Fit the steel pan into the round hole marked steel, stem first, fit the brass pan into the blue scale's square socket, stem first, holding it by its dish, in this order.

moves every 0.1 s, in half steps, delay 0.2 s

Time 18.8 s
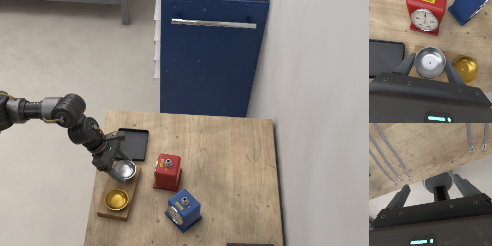C552 R447844342500600500479500402110e412736302 L470870487556582488478500402073e372820508

hold
L500506500
L500514500
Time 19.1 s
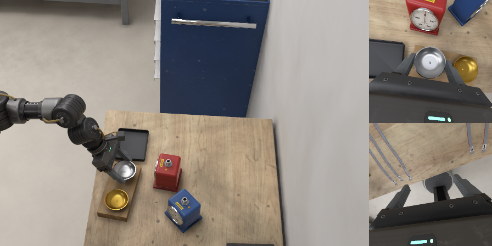C552 R447844342500600500479500402110e412736302 L470870487556582488479500402073e372820508

L500518500
L499518498
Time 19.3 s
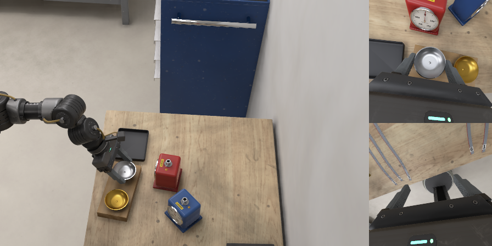C552 R447844342500600500479500402110e412736302 L470871487556582488479500402073e372820508

L499512498
L499508498500498500518
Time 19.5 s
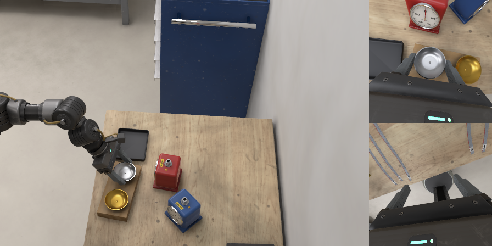C552 R447844342500600500479500402110e412736302 L470873487556582488478500402073e372821508

L500502500
hold
